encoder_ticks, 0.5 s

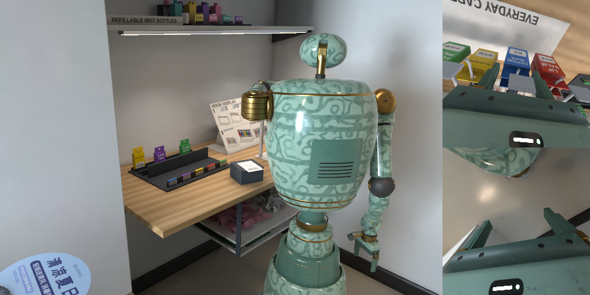R joints -19 -1 17 61 22 -43 66, 87 -311 467, 0 0 -100, 98 18 0, 110. L joints 97 -10 -94 46 117 -108 129, 579 -40 1002, 14 12 -98, -62 79 1, 66. Torso joints 338. Base. Camera -1205 494 1500, 94 -9 -33, -10 -100 1
1837,2035,2246,2741,2297,1561,2795,110,3156,1932,979,2571,3376,822,3516,66,338,0,0,2048

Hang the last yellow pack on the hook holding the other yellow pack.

1837,2035,2246,2741,2298,1562,2795,110,3203,1933,1002,2570,3430,763,3537,66,338,0,0,2048
